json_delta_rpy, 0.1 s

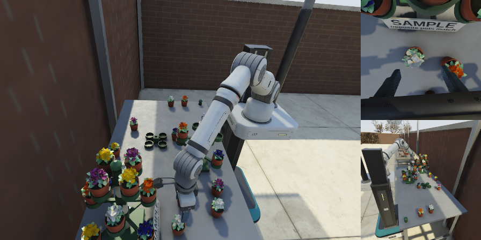R 533 -455 872, 0 -1 -100, -99 -14 1, 78. Base. Camera 914 -534 1506, -83 10 -55, 8 99 7

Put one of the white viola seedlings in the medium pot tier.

{"arm": {"position": {"x": 4.4, "y": -1.1, "z": -2.7}, "rotation": {"roll": 0.1, "pitch": 0.0, "yaw": -0.5}}}
